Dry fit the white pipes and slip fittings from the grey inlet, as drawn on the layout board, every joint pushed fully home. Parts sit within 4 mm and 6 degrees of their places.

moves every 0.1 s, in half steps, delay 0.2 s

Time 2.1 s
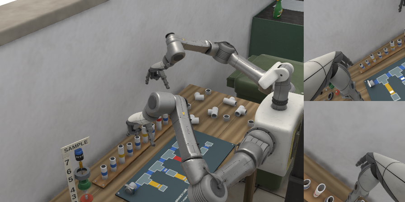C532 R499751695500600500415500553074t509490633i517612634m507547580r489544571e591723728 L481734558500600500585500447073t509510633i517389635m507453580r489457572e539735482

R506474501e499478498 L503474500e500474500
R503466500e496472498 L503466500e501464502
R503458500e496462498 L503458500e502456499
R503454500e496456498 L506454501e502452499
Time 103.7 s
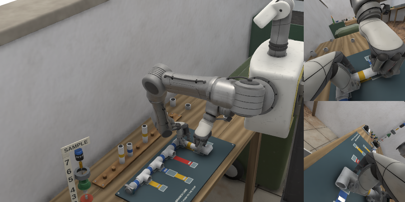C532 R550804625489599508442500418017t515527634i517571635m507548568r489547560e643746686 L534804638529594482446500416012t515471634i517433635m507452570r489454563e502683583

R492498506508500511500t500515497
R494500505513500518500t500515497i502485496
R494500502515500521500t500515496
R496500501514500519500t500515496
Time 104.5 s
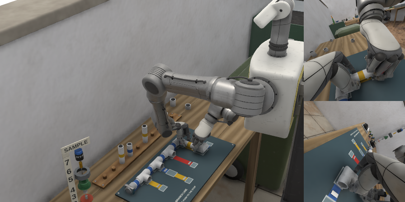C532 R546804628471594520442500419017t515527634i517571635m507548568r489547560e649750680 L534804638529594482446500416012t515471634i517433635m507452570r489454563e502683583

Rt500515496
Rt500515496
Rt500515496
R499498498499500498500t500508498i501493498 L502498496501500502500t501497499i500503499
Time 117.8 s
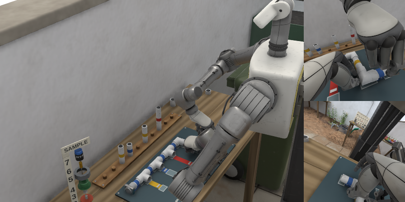C532 R558793639508599509575500434037t513514634i516587635m507547580r489543571e595721701 L545804622523591534582500443003t516463634i517435635m507453580r489457572e523754508

R495502565486530518500
R494502564487530519500
R494500564487530519500
R495500565488530521500
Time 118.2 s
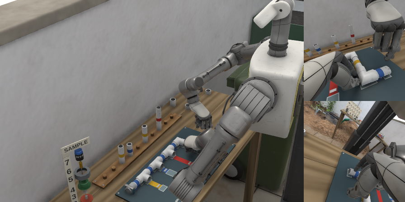C532 R556793655494600496556500417037t513514634i516587635m507547580r489543571e615715710 L545804622523591534582500443003t516463634i517435635m507453580r489457572e523754508

R496502562491530521500
R495502561491530521500
R495502561492528523500
R495502561495528524500
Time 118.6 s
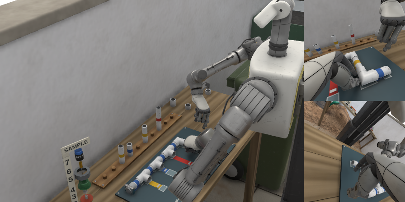C532 R554793667480598492539500408037t513514634i516587635m507547580r489543571e627712713 L545804622523591534582500443003t516463634i517435635m507453580r489457572e523754508

R495502561496530522500
R496502560496530522500
R496502560498530524500
R495502558498530524500
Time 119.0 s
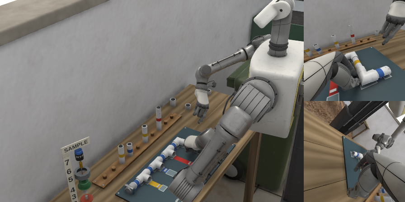C532 R551794681462592494517500401037t513514634i516587635m507547580r489543571e640709713 L545804622523591534582500443003t516463634i517435635m507453580r489457572e523754508

R495502558500530524500e539500492
R495502558502530523500e537502490
R494504556502530523500e535508487
R493504555505530524500
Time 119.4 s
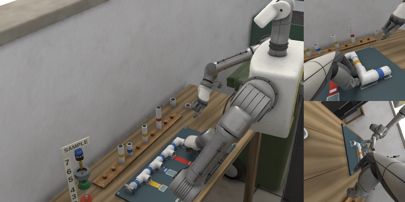C532 R549795697445583505492500400037t513514634i516587635m507547580r489543571e652708711 L545804622523591534582500443003t516463634i517435635m507453580r489457572e523754508

R493502555508530524500
R494502556508530524500
R491504556508530524500
R490504554508530521500
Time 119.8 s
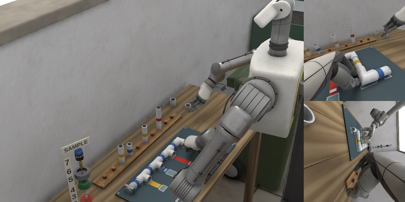C532 R547795709435574519472500404037t513514634i516587635m507547580r489543571e657711709 L545804622523591534582500443003t516463634i517435635m507453580r489457572e523753508

R490504551510528520500
R492504547511526519500
R494502539509524516500e507526483
R494500529508520511500
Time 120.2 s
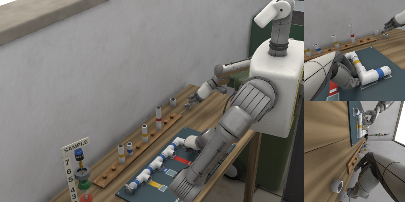C532 R545796723431560539451500413037t513514634i516587635m507547580r489543571e663720702 L545804622523591534582500443003t516463634i517435635m507453580r489457572e523753508

R495500514506510508500
hold
hold
R500496497
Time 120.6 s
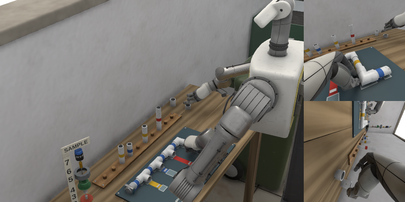C532 R544796728431554548443500418037t513514634i516587635m507547580r489543571e663723700 L545804622523591534582500443003t516463634i517435635m507453580r489457572e523754508

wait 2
R499512496i500498500
R499526496t500503500i500495500
R500536497i500495500
R502540496i500495500
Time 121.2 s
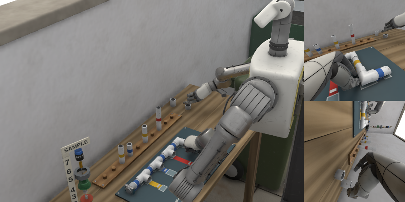C532 R544797728431554548443500418037t513514634i516586636m507547580r489543571e663724699 L545804622523591534582500443003t516463634i517435635m507453580r489457572e523754508

R502536496t500503500i500494500
R500526497i500494500e487518492
R500512497t500503500i500494500e490506500
Rt501504500i500494500e494500502
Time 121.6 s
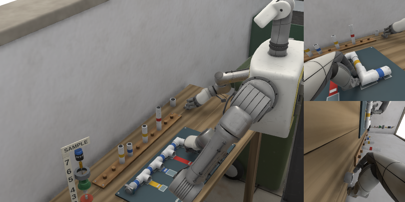C532 R544806728431554547443500418030t513517634i516580636m507547580r489543571e661732694 L545804622523591534582500443003t516463634i517435635m507453580r489457572e523754508

R500498497t501504500i500494500
Rt501505500i500494500
Rt501505500i501494500
Rt500501500i500498500
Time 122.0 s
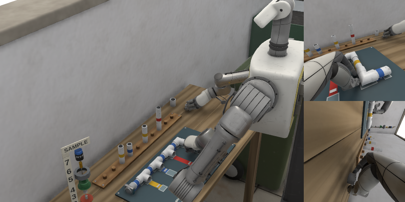C532 R544808728431554548443500418022t514521634i516572636m507547580r489543571e660733694 L545804622523591534582500443003t516463634i517435635m507453580r489457572e523754508

Rt500505499i501493498m500500499r500500499
R500494497t501511498i502488496m500500497r500500497
R500476497t501515497i502486495m500500496
R502456496t501515497r500500497
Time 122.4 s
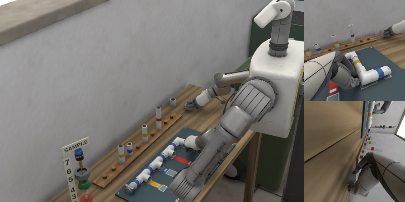C532 R544808728431554548443500418019t514523634i517568635m507547579r489543570e660733694 L545804622523591534582500443003t516463634i517435635m507453580r489457572e523754508

R504442495499498498500t501517496i501487496m500500497r500500497
R506440488496494495500t501514497i501489497m500500497r500500497
R510456476495486489500t501509499i501493499m500500497r500501497
R513474466491478484500t500507499m500500497r500501497
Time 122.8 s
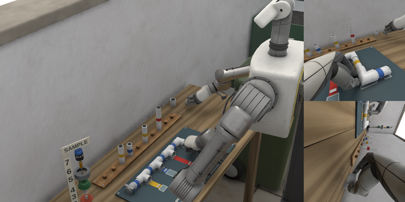C532 R544797727431556546445500417018t514524634i516568635m507547575r489543566e663722700 L545804622523591534582500443003t516463634i517435635m507453580r489457572e523754508

R515486459489474481500t501509499i502491498m500500497r500501497
R517492456489470478500t501511498i502489497m500500497e479466525
R518494453490470475500t501513497i502488496m500500497r500501498
R518496453491470474500t501514497i501486496m500501498
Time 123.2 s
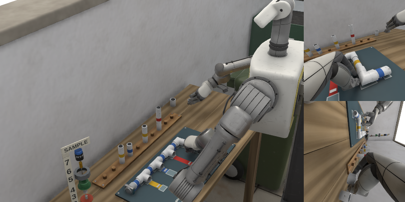C532 R548794718433568529461500408018t514524634i517569636m507547571r489545562e661713706 L545804622523591534582500443003t516463634i517435635m507453580r489457572e523754508

R518496453491470474500t501515497i501486496m500501498r500501499
R518496453494470475500t501515497i502486496r500501499
R515496452496470474500t501515497
R515496452496470474500t501515497
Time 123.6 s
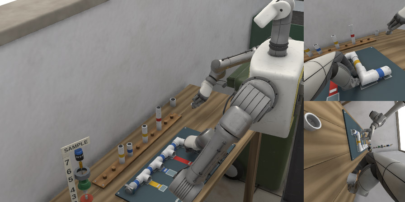C532 R551794709441580513479500402018t514524634i516568636m507548568r489546561e657709709 L545804622523591534582500443003t516463634i517435635m507453580r489457572e523754508

R514496451498470474500t501515497
R514498451498470474500t501515497
R514498451500470473500t501515497
R514496451503470473500t501515497
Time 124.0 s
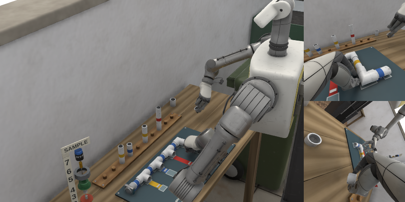C532 R555794699455590500501501400018t514524634i517568636m507548568r489546560e650706712 L545804622523591534582500443003t516463634i517435635m507453580r489457572e523754508

R514496448504470475500t501515497
R513498446504470475500t501515497
R513498446506470474500t501515497
R514498448508470474500t501515497
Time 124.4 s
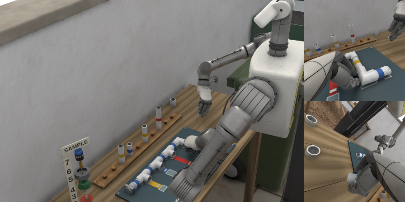C532 R559795687476597494526500403018t514524634i517568636m507548568r489546560e639707714 L545804622523591534582500443003t516463634i517435635m507453580r489457572e523754508

R514498448510470476500t501515497
R513498446511472477500t501515497
R515498445512472476500t501515497
R516500447514470478500t501515497e436516490
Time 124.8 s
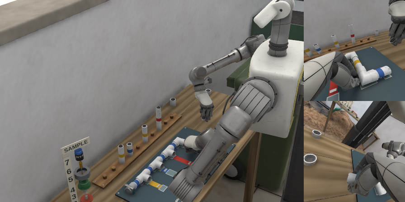C532 R563795677493600497544500410018t514524634i517568636m507548568r489546560e631709714 L545804622523591534582500443003t516463634i517435635m507453580r489457572e523754508

R515500445515470479500t501514497i501487496
R516500444516472478500t501512498i501488497
R516500444518472480500t501514497i502487496
R516500444518470480500t501509499i501491498
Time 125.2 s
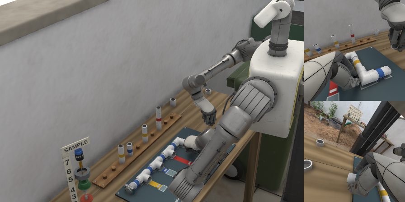C532 R566795667509599508563501422018t514524634i516568636m507548568r489546560e619713711 L545804622523591534582500443003t516463634i517435635m507453580r489457572e523754508

R518500443517472483500t501507499i501493498
R516502447517474485500t501508499m500500501r500500501
R508510460513482491500t501507499
R500520473506490495500m500500502r500499502
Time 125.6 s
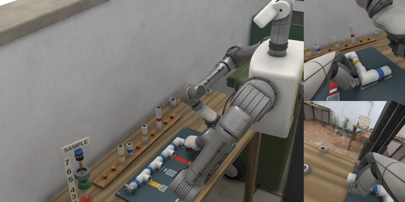C532 R571796655519595526580500440019t514523634i516569636m507548568r489546560e602720704 L545804622523591534582500443003t516463634i517435635m507453580r489457572e523754508

R497526482
R495526486
R492524486
R490520483
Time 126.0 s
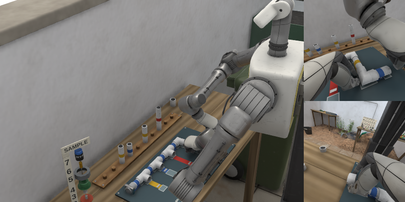C532 R570800651520593529582500443019t514523634i516569636m507548570r489545562e599724700 L545804622523591534582500443003t516463634i517435635m507453580r489457572e523754508

R489512478
R488506479
R492502486
hold
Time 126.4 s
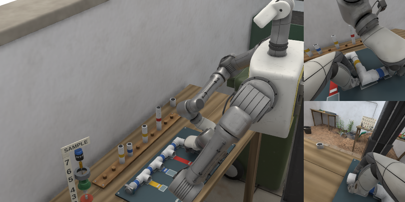C532 R568804647520594529582500443019t514523634i516569636m507548570r489545562e596727697 L545804622523591534582500443003t516463634i517435635m507453580r489457572e523754508

hold
hold
hold
hold
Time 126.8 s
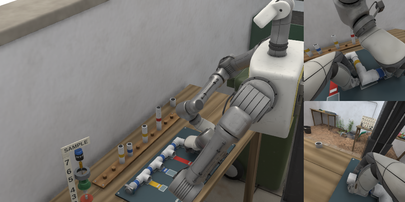C532 R567804646520594529582500443019t514523634i516569636m507548570r489545562e595728696 L545804622523591534582500443003t516463634i517435635m507453580r489457572e523754508

R503500500
hold
hold
Rt501508498
Rt501509498
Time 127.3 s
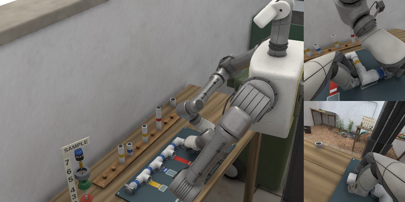C532 R567804646520594529582500443019t514523634i516568635m507548570r489545562e595728696 L545804622523591534582500443003t516463634i517435635m507453580r489457572e523754508

R500500497503500498500t501508499
R500500493511502492500t500507499e465494489
R498502487519502486500t500507499e442488481 L503498500
R494502485518502487500t501508499e442490475
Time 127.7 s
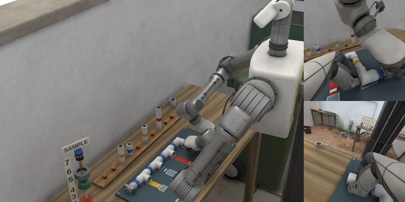C532 R567804646520593530582500443019t514524634i516569635m507548570r489545562e594728695 L545804622523591534582500443003t516463634i517435635m507453580r489457572e523754508

R493500483513502491500e455492478
R494500485e466492483
R494500485e473492487
R492498486500500500500e480496490
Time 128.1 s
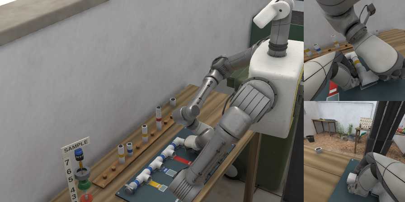C532 R566805644529586541581500442019t514524634i516569635m507548570r489545562e582726691 L545804622523591534582500443003t516463634i517435635m507453580r489457572e523754508

R492500486e485502489
R492500486
R493498487t500508499
R497498492t500509499i501491498r500501499
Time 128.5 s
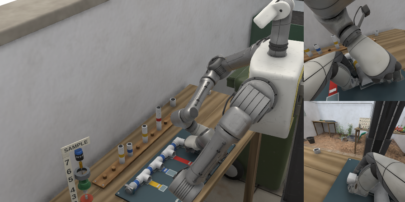C532 R565805641530586541581500442019t514524634i516569635m507548570r489545562e579725689 L545804622523591534582500443003t516463634i517435635m507453580r489457572e523754508

Rt500507499i501493499 L500500497
Rt500507499 L499500496t500501500
Rt500507499i501493498r500499501 L497498492
Rt500507499
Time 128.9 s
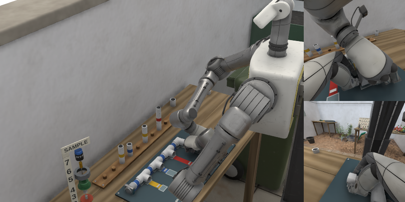C532 R564805640530586541581500442018t514524634i516569636m507548570r489546562e578726688 L545804622523591534582500443003t516463634i517435635m507453580r489457572e523754508

hold
hold
hold
hold
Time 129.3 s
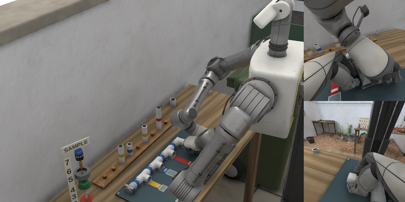C532 R564805640530586541581500442019t514524634i516569636m507548570r489545563e578726688 L544804621523591534582500443004t516464634i517435635m507453580r489457572e523754507

R502500499498500501500t500504499i500497499 L499480491t499504500i499496500e483488497
R502498499495500504500t500501500i500500501 L492460486500502500500t499507500i499493500
Rt500499500i500501500 L486448491498504501500t498510500i499490500
L485446496497504502500t499510500i500489500
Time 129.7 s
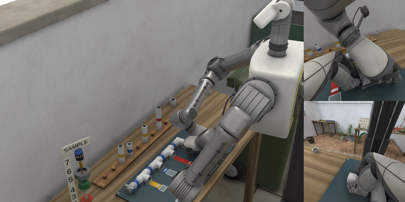C532 R564805640529587540581500442019t514523634i516569636m507548570r489545563e579725689 L544801620523591534582500443007t516466634i517433635m507453580r489457572e520752506

Rt500499500i500500499 L492464499t498511500i500488500
Rt500499500i500501500 Li500491500
Rt499495500i500505500 L502498499t499505500
R502496499t499493500i500511500m500500502r500499504
